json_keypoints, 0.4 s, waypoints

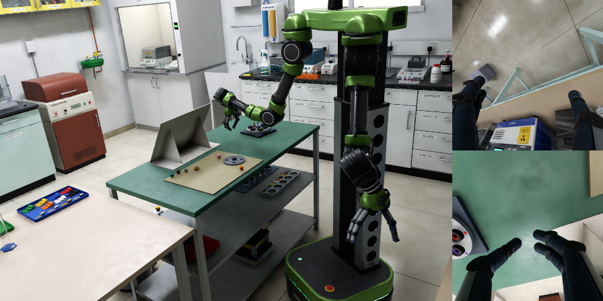R 269 -687 105, 2 -14 -99, 97 23 -1, 18, tips 0 -18 145, 12 17 147, -12 17 147. L 372 634 127, 25 28 -93, -95 23 -19, 126, tips 0 75 145, 12 -74 147, -12 -74 147. Base. Camera 1110 1389 848, -33 -87 -37, -92 39 -9
{"right": {"points": [266.5, -669.4, 223.3, 250.7, -691.0, 104.8, 287.7, -682.3, 104.4], "thumb": [0.0, -18.1, 145.5], "index": [11.5, 17.1, 147.1], "middle": [-11.5, 16.9, 146.9]}, "left": {"points": [341.6, 600.8, 238.0, 302.3, 651.3, 112.9, 441.6, 617.0, 140.6], "thumb": [0.0, 75.2, 145.4], "index": [11.5, -74.1, 146.5], "middle": [-11.5, -74.1, 146.5]}, "base": [0.0, 0.0, 0.000]}

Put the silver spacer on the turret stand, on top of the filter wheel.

{"right": {"points": [402.6, -583.1, 210.3, 393.8, -603.9, 90.9, 425.9, -582.5, 91.1], "thumb": [0.0, -18.1, 145.9], "index": [11.5, 17.0, 147.1], "middle": [-11.5, 16.8, 147.0]}, "left": {"points": [341.6, 601.2, 237.7, 302.3, 651.5, 112.5, 441.6, 617.2, 140.3]}, "base": [0.0, -0.2, 0.000]}
